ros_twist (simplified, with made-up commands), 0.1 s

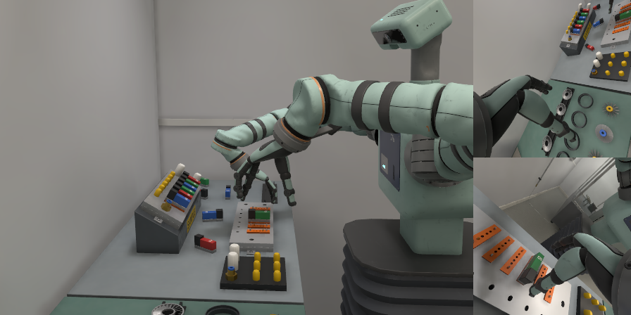R 401 -276 107, 0 -1 -100, -100 7 0, 81, tips 13 -8 104, 17 86 105, 4 86 106. L 371 297 298, 0 0 -100, -88 48 0, 81, tips 13 10 103, 18 -89 104, 3 -90 105. Base. Camera 366 1084 549, 7 -97 -22, -100 -7 0

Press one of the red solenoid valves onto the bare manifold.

right_twist: {linear: {x: 0.000, y: 0.000, z: 0.000}, angular: {x: -0.02, y: 0.01, z: -2.05}}
right_gripper: {position: 0.081}
right_thumb: {thumb_x: 0.000, thumb_y: 0.000, thumb_z: 0.000}
right_index: {index_x: 0.000, index_y: 0.000, index_z: 0.000}
right_middle: {middle_x: 0.000, middle_y: 0.000, middle_z: 0.000}
left_twist: {linear: {x: 0.000, y: 0.000, z: 0.000}, angular: {x: 0.00, y: 0.00, z: 0.00}}
left_gripper: {position: 0.081}
left_thumb: {thumb_x: 0.000, thumb_y: 0.000, thumb_z: 0.000}
left_index: {index_x: 0.000, index_y: 0.000, index_z: 0.000}
left_middle: {middle_x: 0.000, middle_y: 0.000, middle_z: 0.000}
cmd_vel: {linear: {x: 0.000, y: 0.000}, angular: {z: 0.00}}
